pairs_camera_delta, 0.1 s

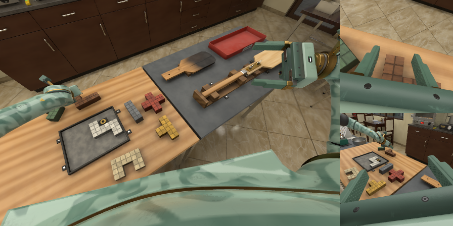R 252 -142 359, -97 -13 22, 19 -95 25, 110. L -513 -100 653, -46 -18 87, 80 -52 32, 60. Base. Camera 575, 0 -51 -86

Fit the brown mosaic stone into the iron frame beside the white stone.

R: position x=+0 y=+0 z=+0 | L: position x=+1 y=+2 z=+3 rotation rx=+0.0 ry=-0.1 rz=+0.2 | base forward=+0 left=+0 turn_left=+0.0
